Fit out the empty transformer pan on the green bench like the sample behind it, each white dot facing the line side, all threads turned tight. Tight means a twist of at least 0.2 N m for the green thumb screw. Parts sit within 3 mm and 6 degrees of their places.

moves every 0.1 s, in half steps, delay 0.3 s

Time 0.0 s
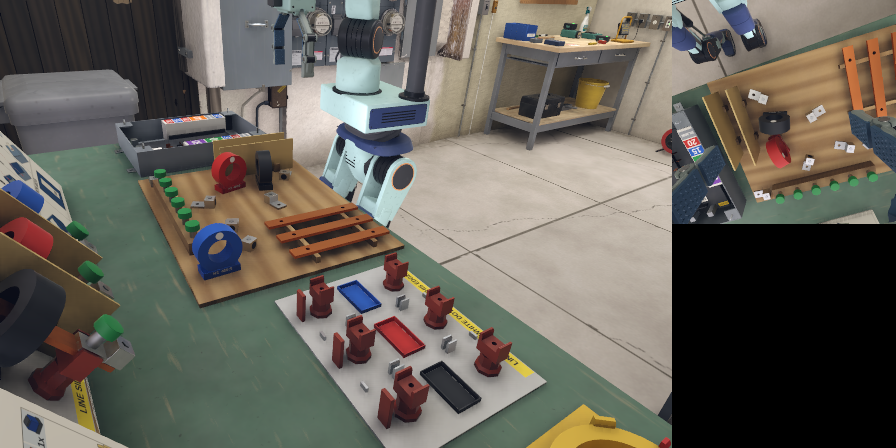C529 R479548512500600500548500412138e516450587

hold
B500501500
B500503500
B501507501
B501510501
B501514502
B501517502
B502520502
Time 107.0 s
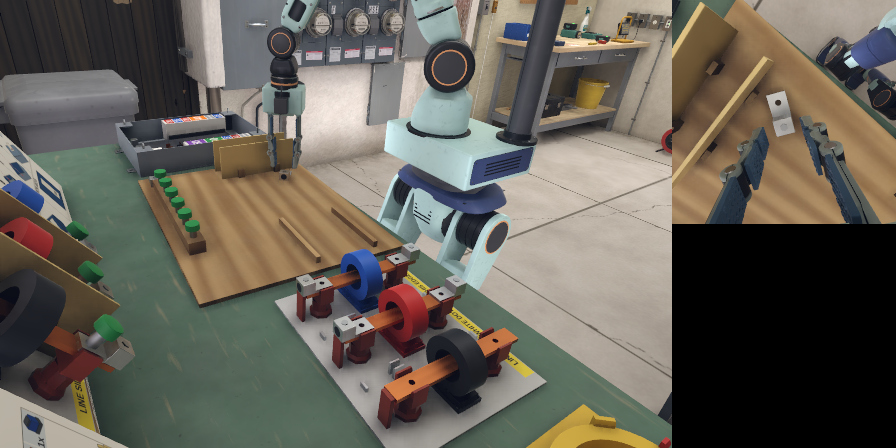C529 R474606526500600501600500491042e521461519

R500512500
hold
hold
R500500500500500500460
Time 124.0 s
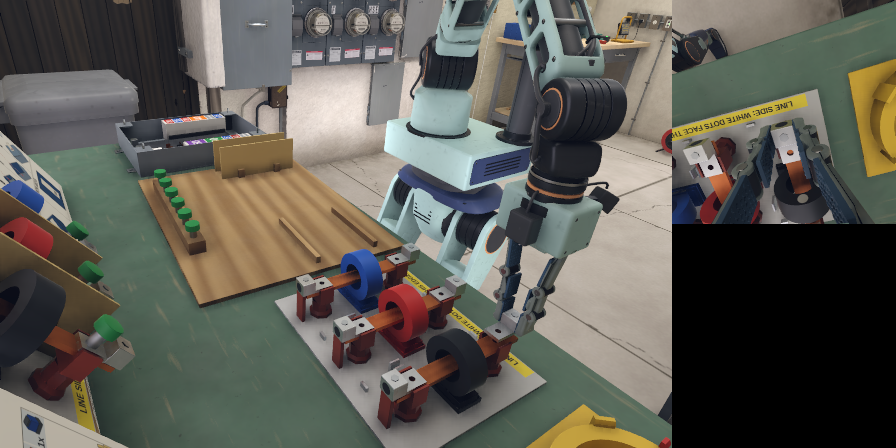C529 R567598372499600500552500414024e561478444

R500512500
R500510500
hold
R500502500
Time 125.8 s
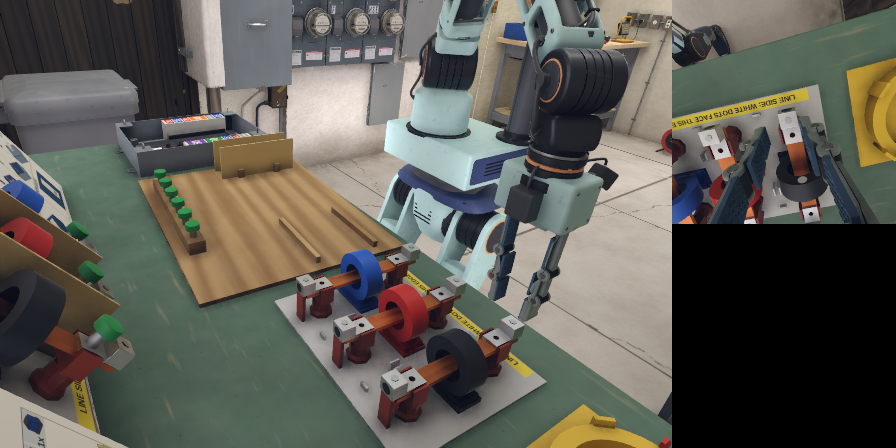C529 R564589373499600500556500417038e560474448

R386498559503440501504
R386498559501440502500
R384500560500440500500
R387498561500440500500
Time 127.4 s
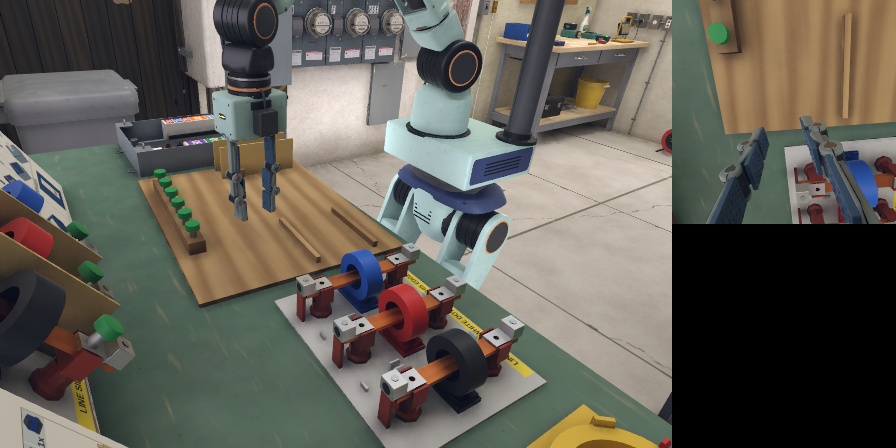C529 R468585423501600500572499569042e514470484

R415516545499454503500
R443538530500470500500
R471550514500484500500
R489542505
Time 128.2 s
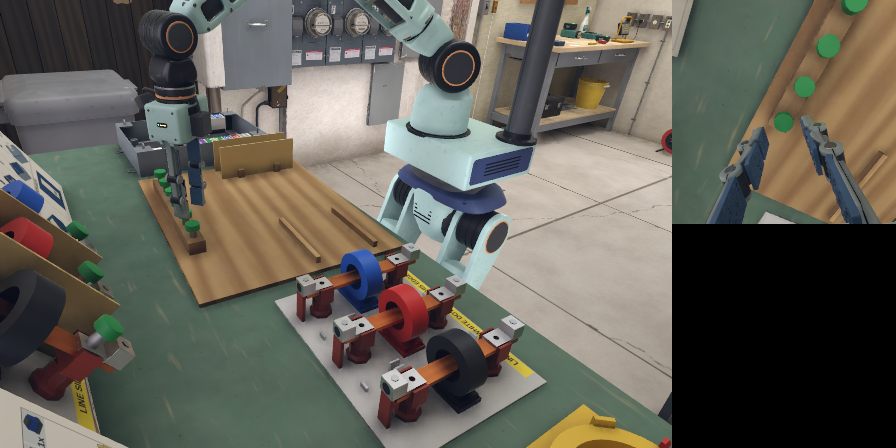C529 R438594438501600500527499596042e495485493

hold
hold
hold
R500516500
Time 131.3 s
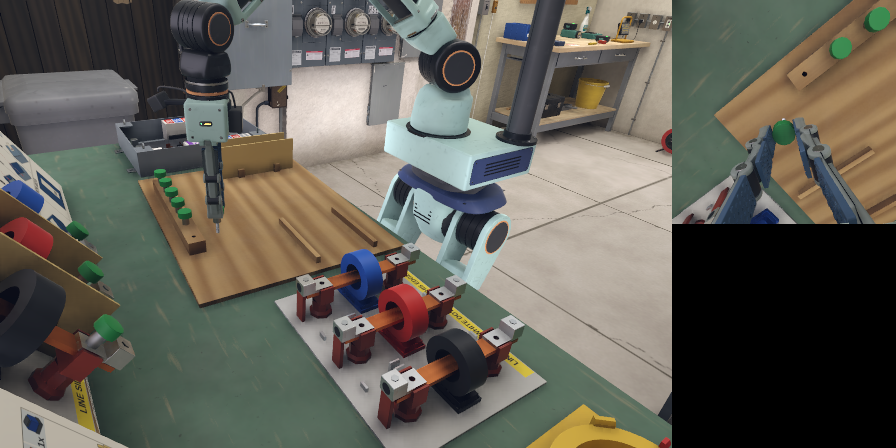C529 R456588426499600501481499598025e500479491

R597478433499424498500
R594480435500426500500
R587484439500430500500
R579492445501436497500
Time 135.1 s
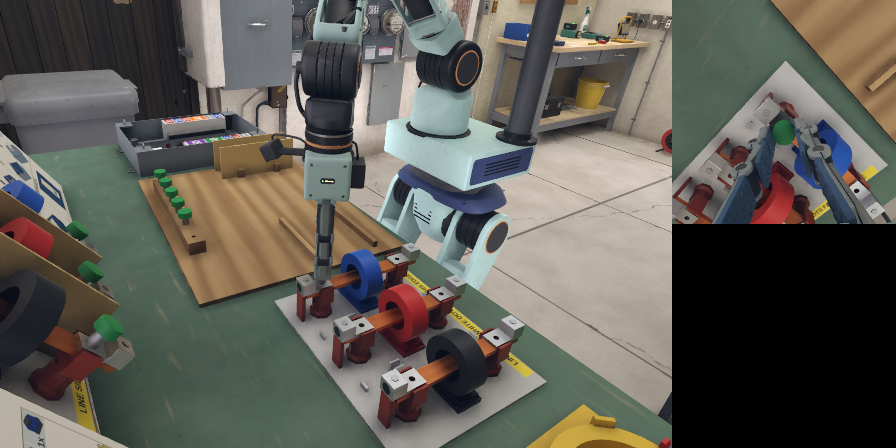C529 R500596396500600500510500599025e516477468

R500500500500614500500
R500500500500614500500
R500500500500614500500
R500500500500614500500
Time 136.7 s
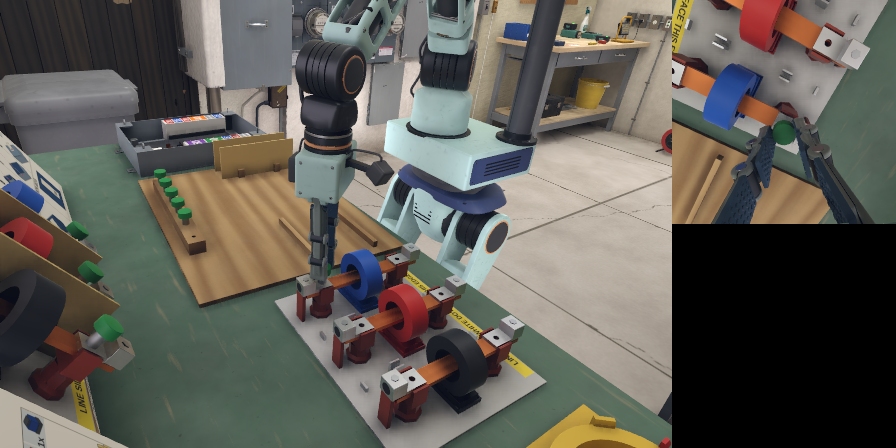C529 R500596396500600501461501408025e542473453

R500500500501614502500
R500500500501610502500
R500500500501586502500
R500500500501558502500
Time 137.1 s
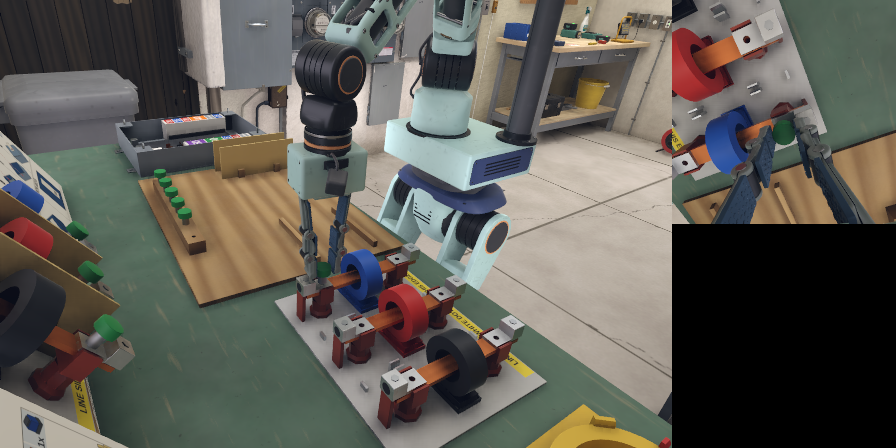C529 R500595396500600501405500470025e548475449

R500500500501530502500
hold
hold
R500500500500500500510
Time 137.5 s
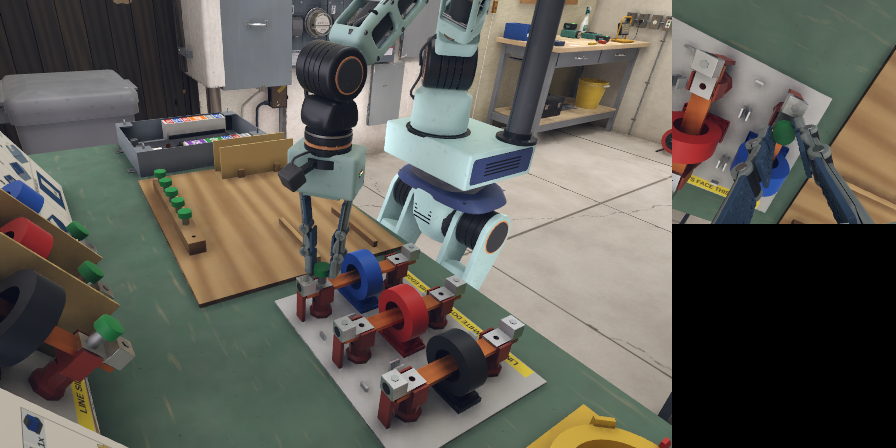C529 R500595396500600501406499533025e554477446

hold
hold
hold
R500500500500494500500
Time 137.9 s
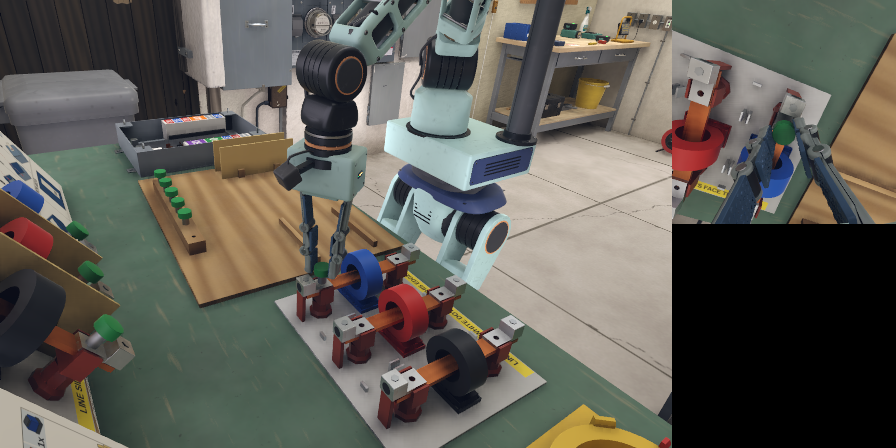C529 R500595396500600501407500538025e554477446

R500498500500466500500
R500496500500432500500
R500498500500406500500
R500500500500392500500
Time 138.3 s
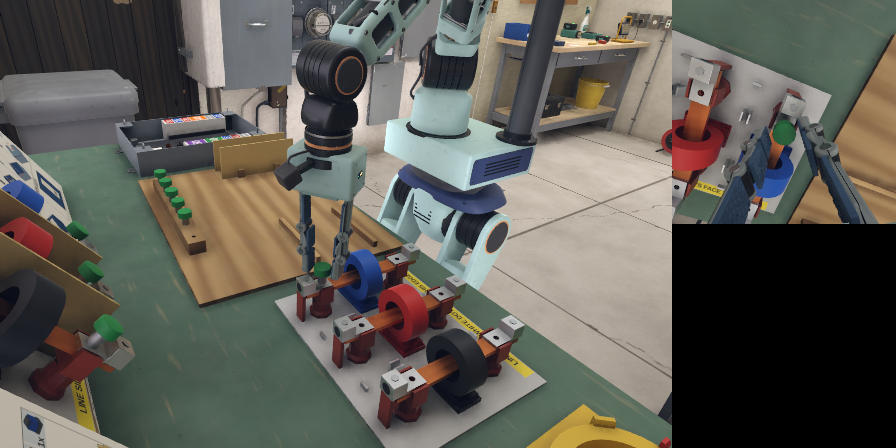C529 R500595396500600501407499536035e554477446

R500500500500386500500
R500498500500384500500
R500500500499384498500
R500500500499386498500
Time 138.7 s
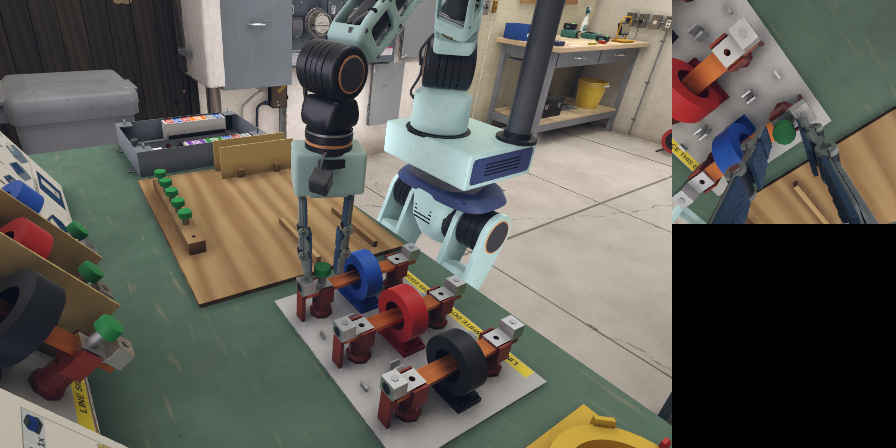C529 R500595396499600501404500473035e549475449

R498500501500386500500
R500500500500384500500
R500500500500384500500
R500500500500386500500
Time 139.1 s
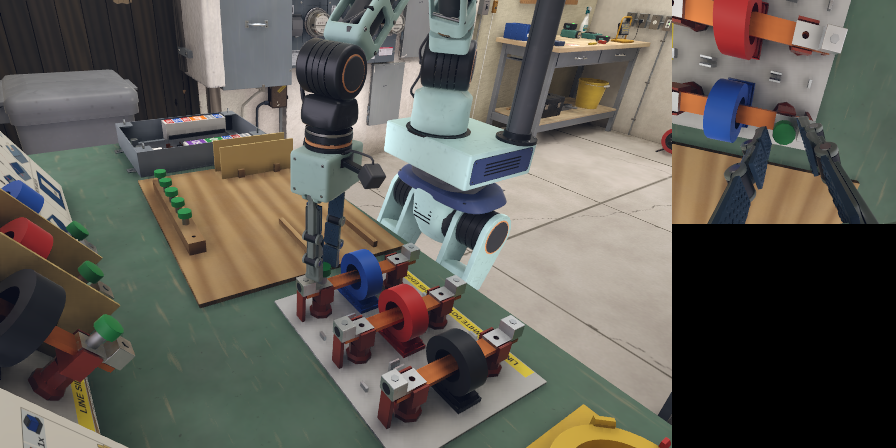C529 R500595396500600501458500409035e542473453

R500500500500384500500
R500500500500384500500
R500500500500386500500
R500500500502386499500
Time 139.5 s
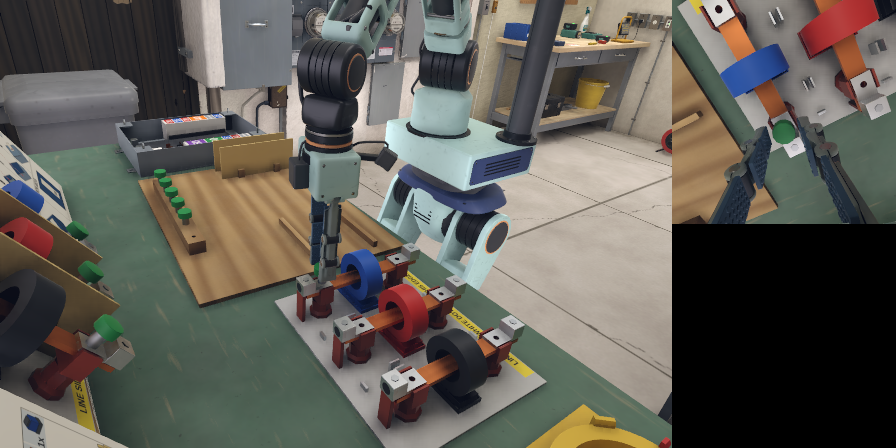C529 R500595396499600501541501409035e536472457

R500500500502386499500
R500502500500386500500
R500500500500384500500
R500500500500384500500
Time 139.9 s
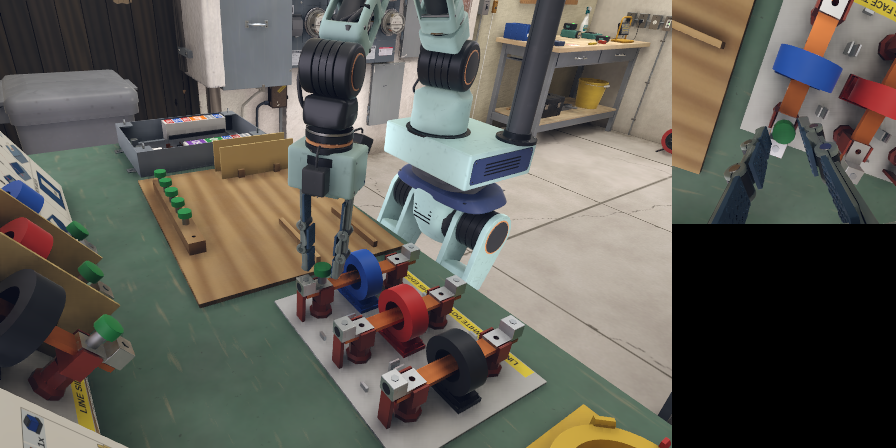C529 R500595396499600501596501472035e530473460

R500500500500384500500
R501500502500384500500
R500500500500384500500
R500500500502386499500
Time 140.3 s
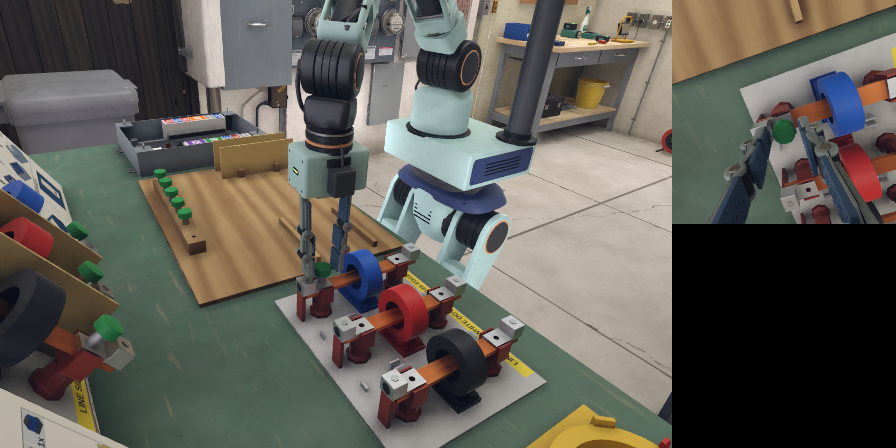C529 R500595396499600501584500554035e523474464

R500500500502384499500
R500500500500384500500
R500500500499386498500
R500502500499386498500
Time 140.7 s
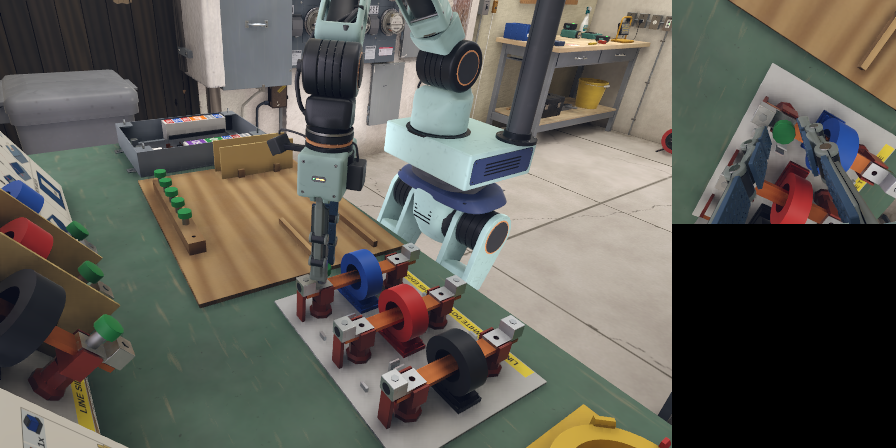C529 R500595396499600501513499599035e516477467

R500500500500386500500
R500500500500390500500
R500500500500414500500
R500500500500444500464
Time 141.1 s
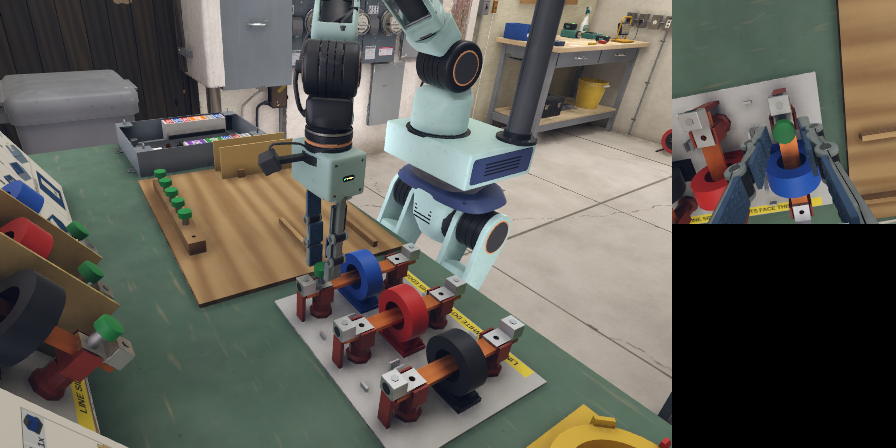C529 R500595396500600501433500574035e509480471

R500500500500472500500
hold
hold
R500500500500506500500
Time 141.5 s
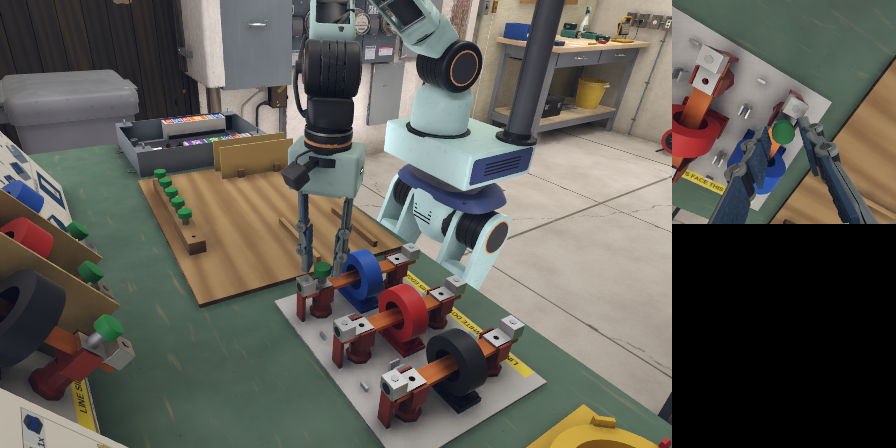C529 R500595396500600501402500519034e504484473

R500502500500536500500
R500502500500570500500
R500502500500596500500
R500502500500608500500
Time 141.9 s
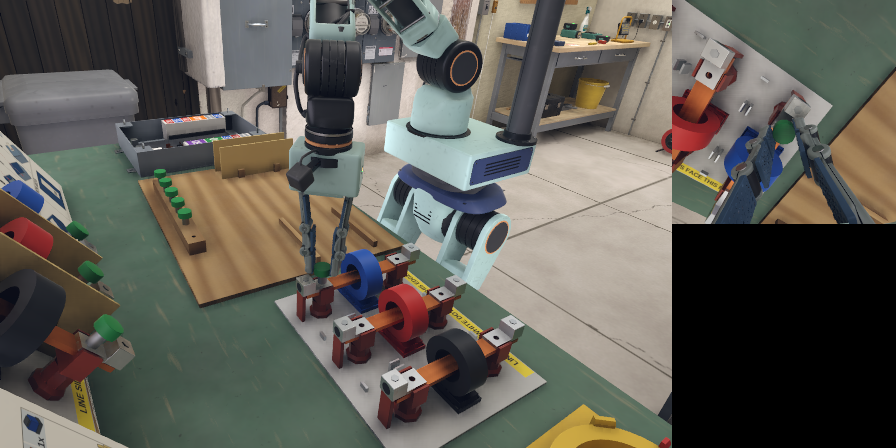C529 R500595396500600501401500517025e504484473

R500502500500614500500
R500502500500616500500
R500502500500616500500
R500502500500616500500
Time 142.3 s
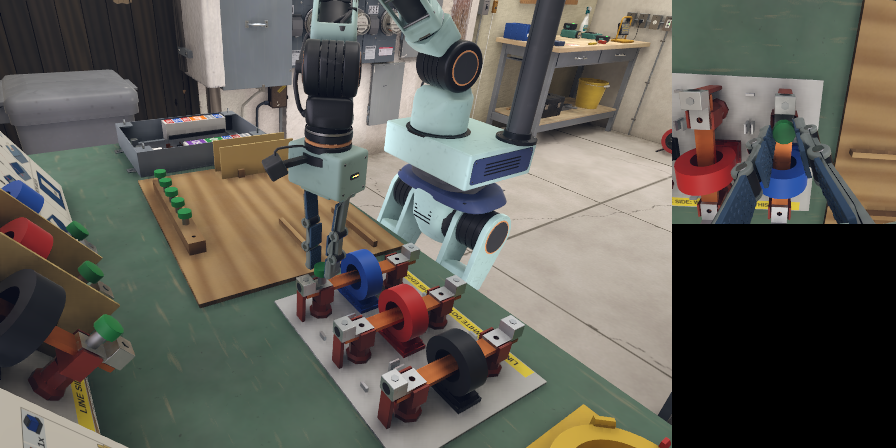C529 R500595396500600501432499573025e509480471

R500502500500614500500
R500502500500616500500
R500502500500614500500
R500502500501614502500
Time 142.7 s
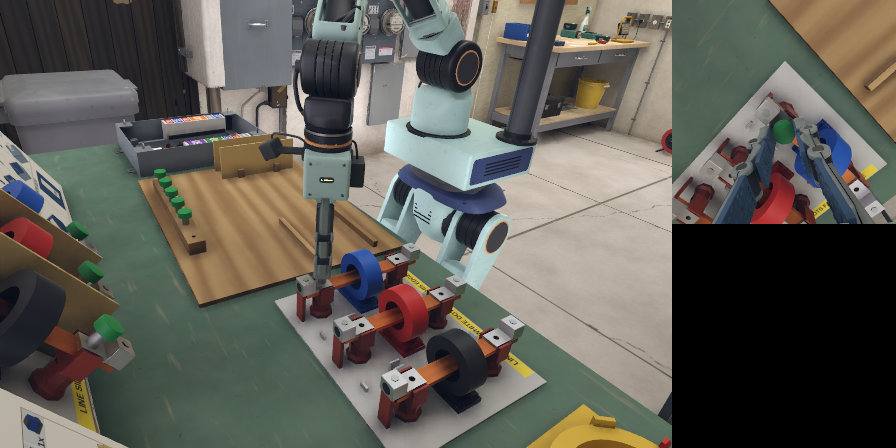C529 R500595396500600501511499599025e516477467

R500502500501616502500
R500502500500616500500
R500502500500616500500
R500502500500616500500
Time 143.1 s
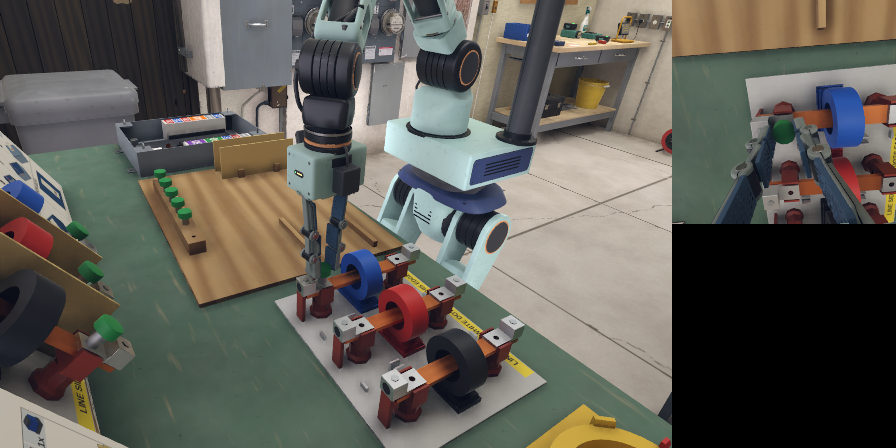C529 R500595396500600500582500557025e523474464

R500502500500616500500
R500502500500616500500
R500502500502616499500
R500502500500614500500
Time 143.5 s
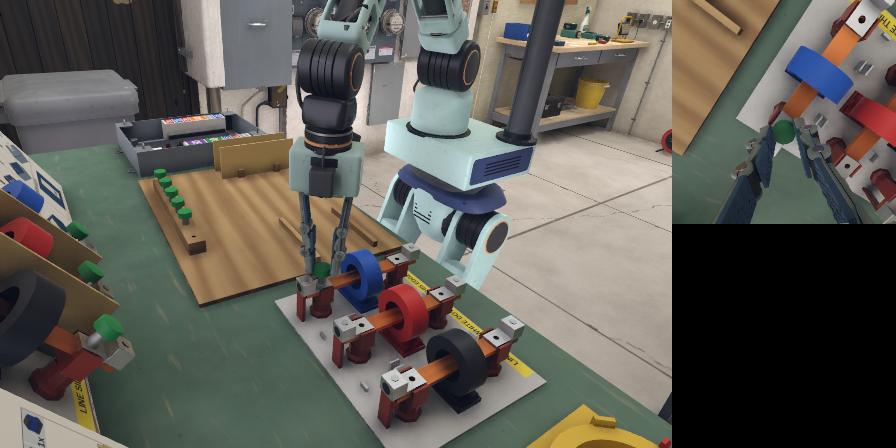C529 R500595396500600500597500474025e530473460

R500502500500614500500
R500502500500616500500
R500502500500616500500
R500502500500614500500
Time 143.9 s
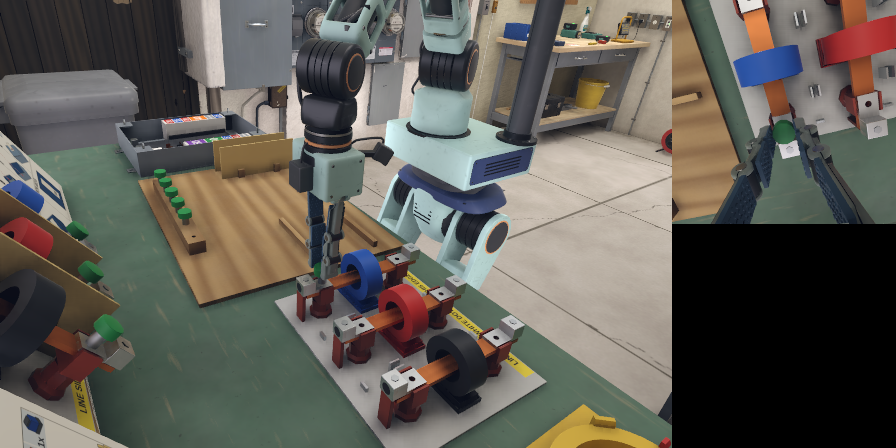C529 R500595396500600500543500410025e536472457

R500502500500616500500
R500502500500616500500
R500502500501616502500
R500502500503616501500
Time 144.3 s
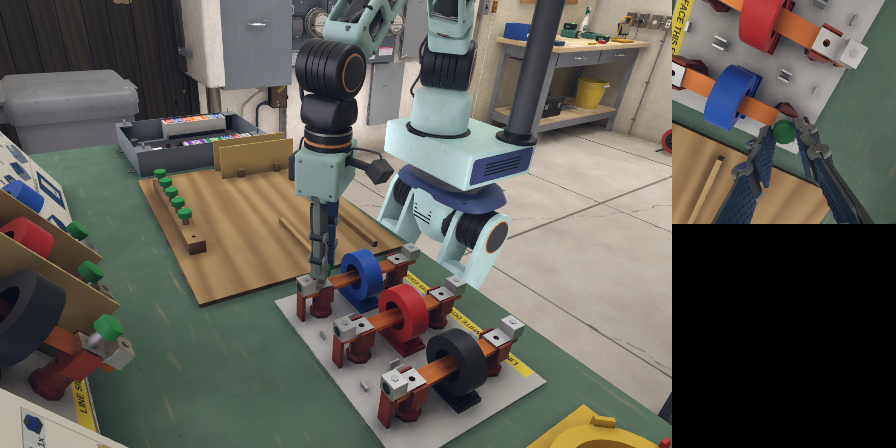C529 R500595396500600500460500408025e542473453

R500502500500614500500
R500502500500610500500
R500502500500586500500
R500502500500558500500
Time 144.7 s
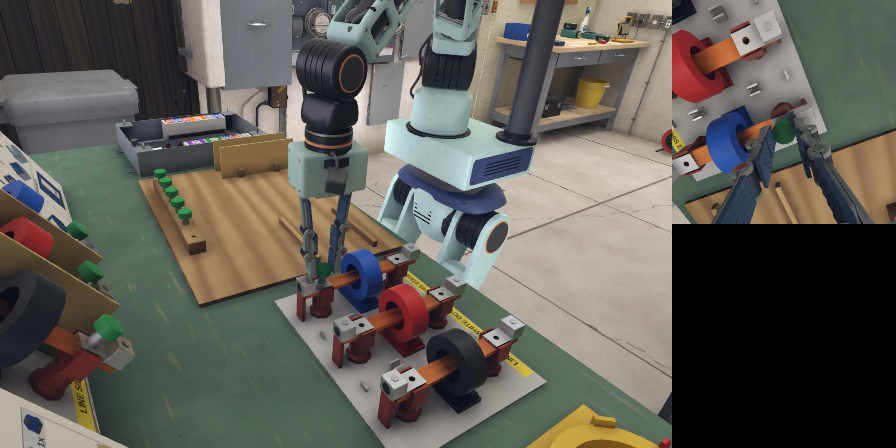C529 R500595396499600500404500471025e549475449

R500502500500530500500
hold
hold
R500502500500500500511
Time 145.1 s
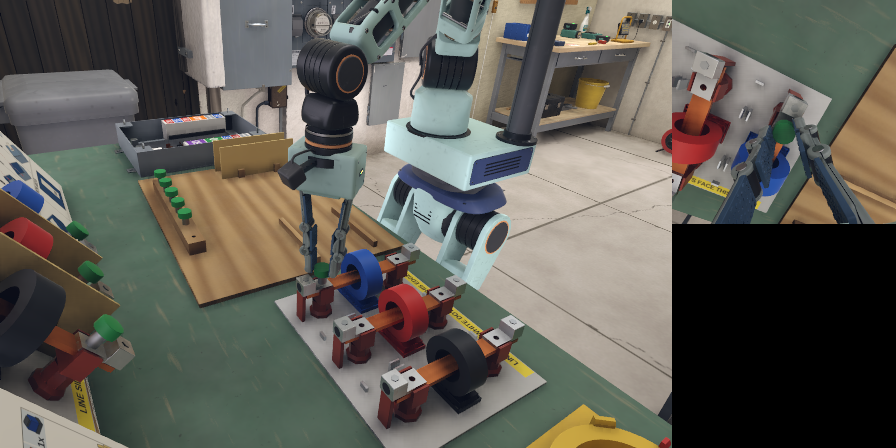C529 R500595396499600500406499534025e554476446

hold
hold
hold
R500500500500494500500
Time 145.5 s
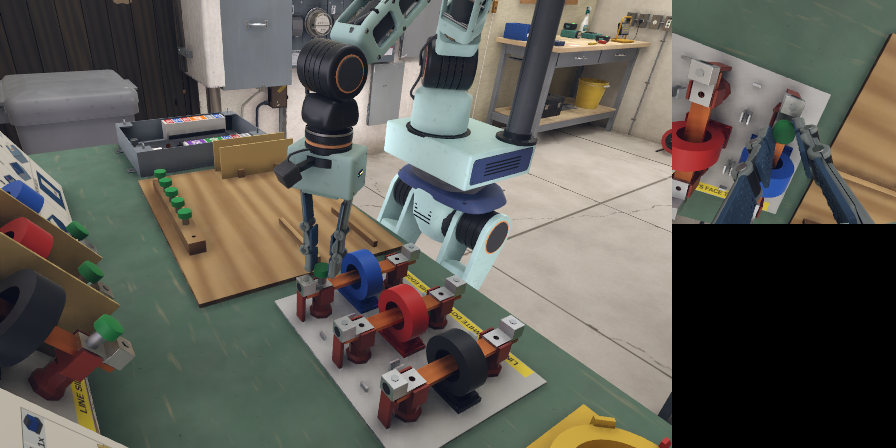C529 R500595396499600500408499539027e554477446

R500500500500464500500
R500498500500430500500
R498498501500406500500
R500500500500392500500
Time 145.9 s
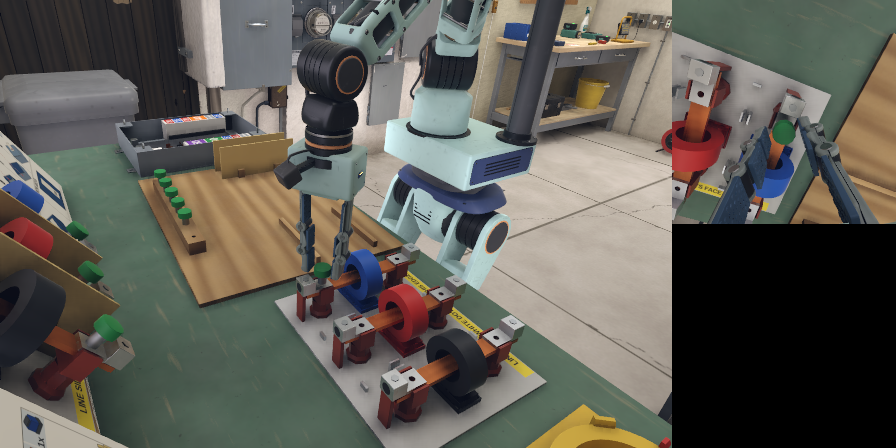C529 R500595396499600500407499537036e554477446

R500500500500386500500
R500500500500384500500
R500500500500384500500
R499500498500384500500
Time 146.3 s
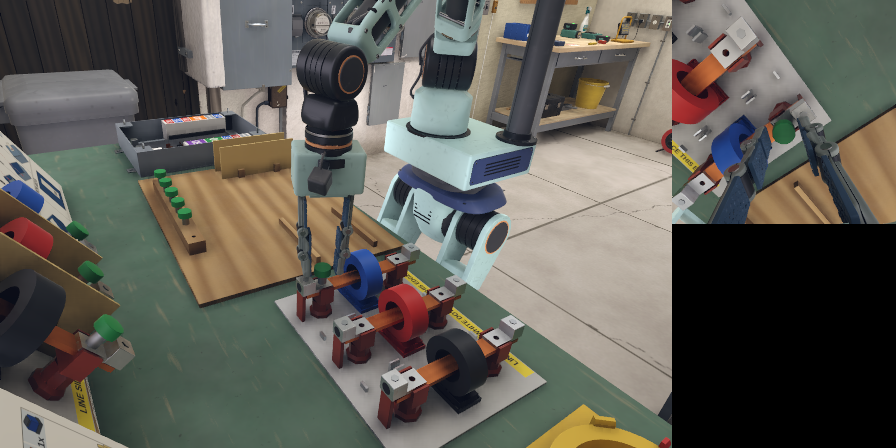C529 R500595396499600500403499474036e549475449

R500500500500386500500
R500500500500386500500
R500500500502386499500
R500500500502384499500
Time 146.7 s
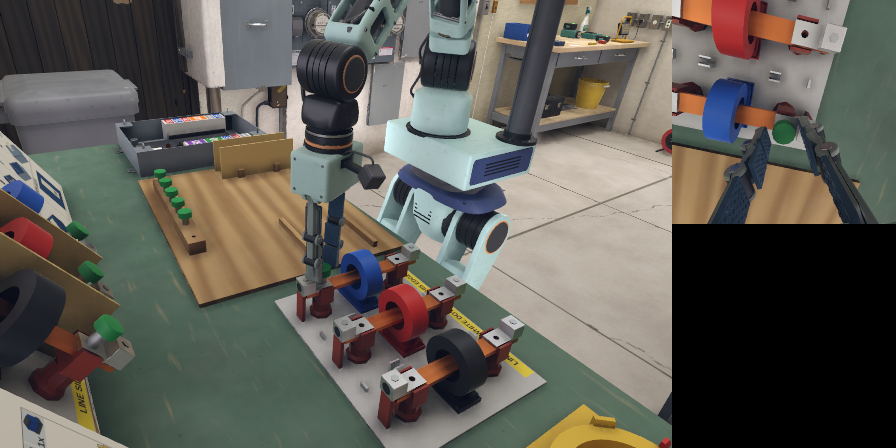C529 R500595396499600500457500410036e543473453

R500500500500386500500
R500500500500384500500
R500500500500384500500
R500502500500386500500
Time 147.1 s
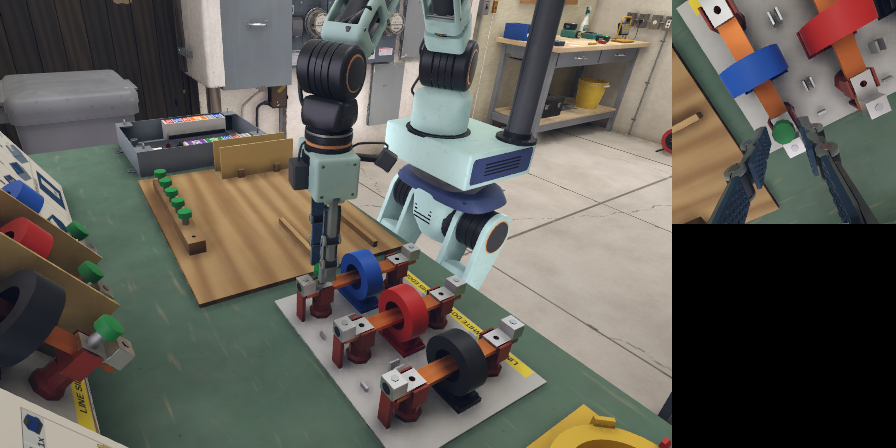C529 R500595396499600501540501409036e536473456

R501500502500386500500
R501500502502384499500
R500500500502386499500
R499500498499384498500
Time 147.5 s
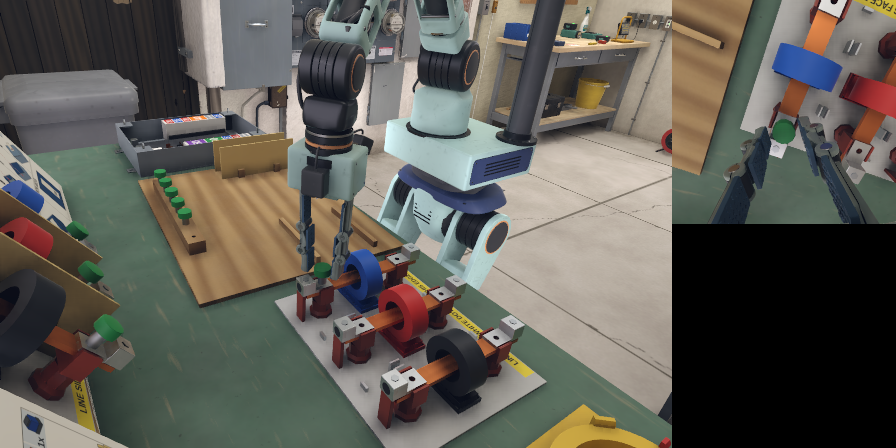C529 R500596396499600500596501471036e530473460

R500500500499386498500
R500500500500384500500
R500500500500384500500
R500500500500384500500
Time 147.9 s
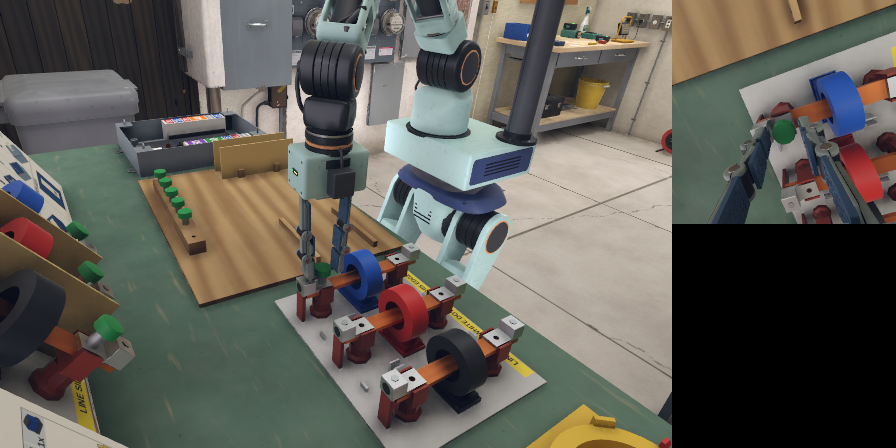C529 R500596396500600501584500554036e523474464

R500500500500386500500
R500500500500386500500
R500500500500384500500
R500502500500384500500
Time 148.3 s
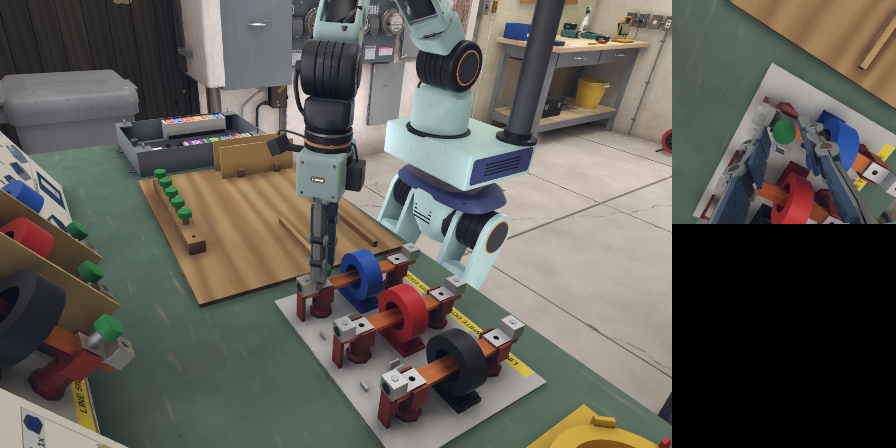C529 R500596396500600501514499599036e516477467

R500502500500386500500
R500500500500390500500
R500500500500414500500e469522515
R500500500499442498464
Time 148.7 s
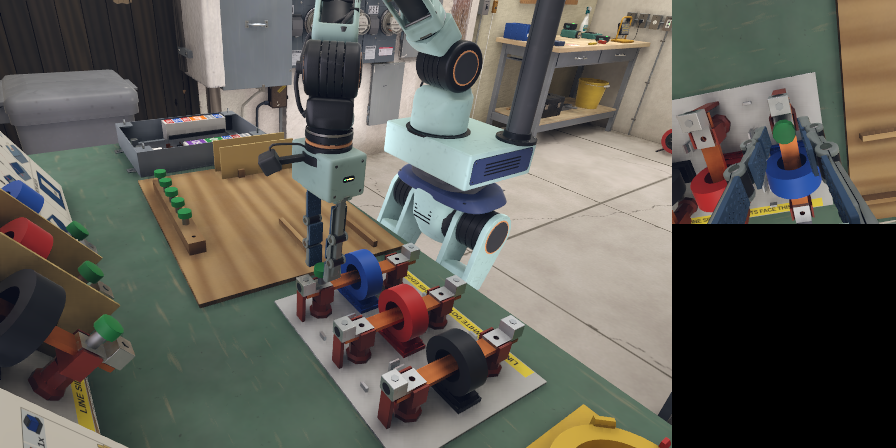C529 R500596396499600501434499575036e509480471

R500500500499472498500
R500500500500490500500
hold
hold
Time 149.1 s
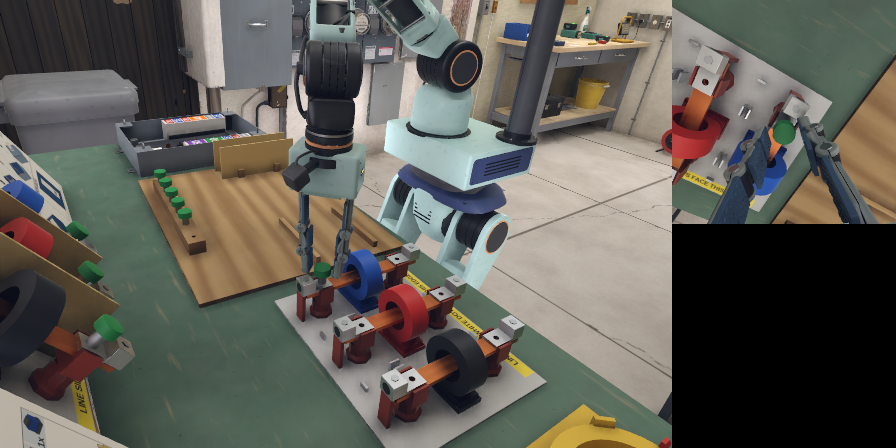C529 R500596396500600500402500520036e503485474

hold
R501500502500508500500
R501502502500538500500
R501502502500570500500
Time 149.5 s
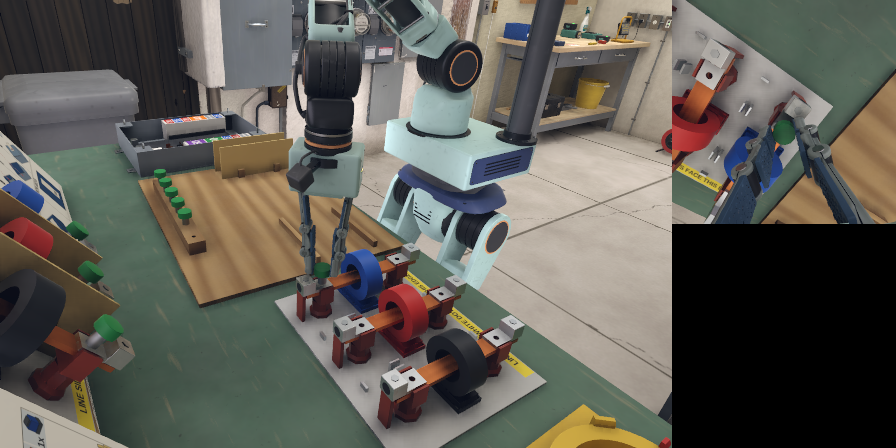C529 R500596396500600500401500515025e502485474

R501502502502596499500
R501502502502610499500
R501502502500614500500
R501502502500614500500
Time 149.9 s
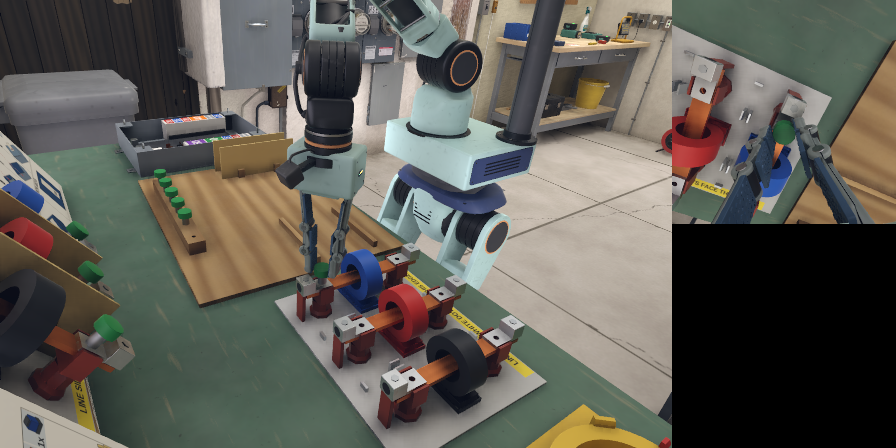C529 R500596396500600500409500541025e505483473

R501502502500616500500
R503502501500616500500
R502502499500616500500
R502502499500614500500
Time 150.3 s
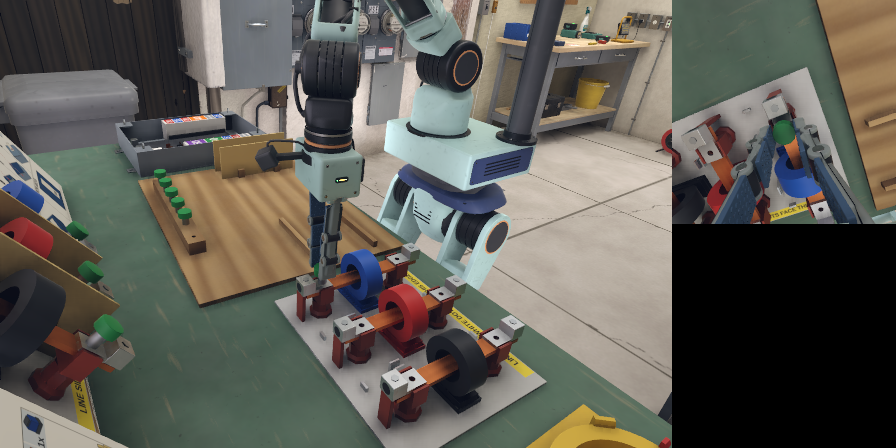C529 R500596396500600500469500595025e512479470

R502502499500616500500
R502502499500616500500
R502502499500614500500
R502502499500616500500
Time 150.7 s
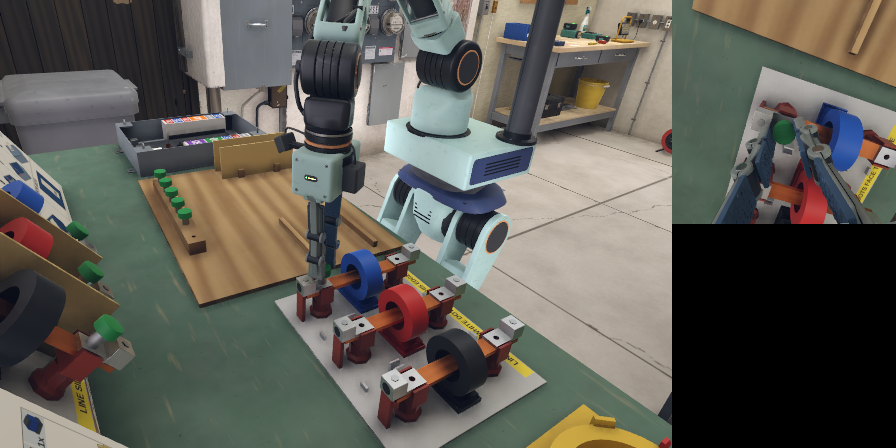C529 R500596396500600500552500585025e519475466

R502502499500614500500
R501502497500616500500
R499502498500614500500
R499502498500614500500
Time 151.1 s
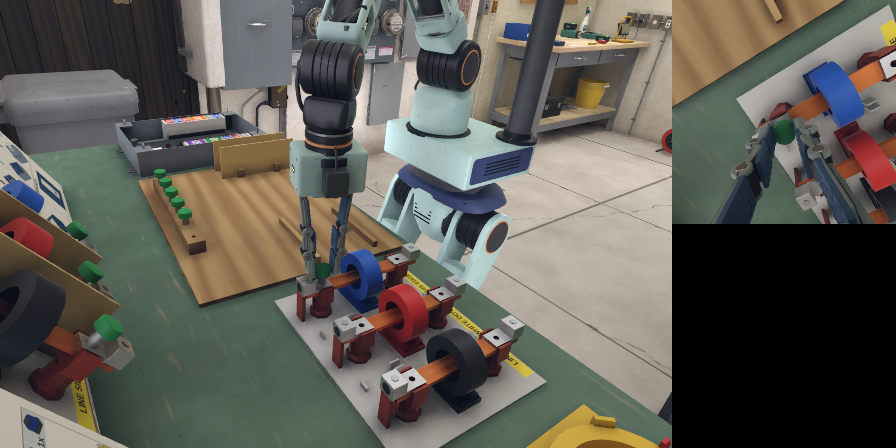C529 R500596396499600500599501516025e526473462

R499502498500616500500
R499502498500616500500
R499502498500616500500
R499502498500616500500
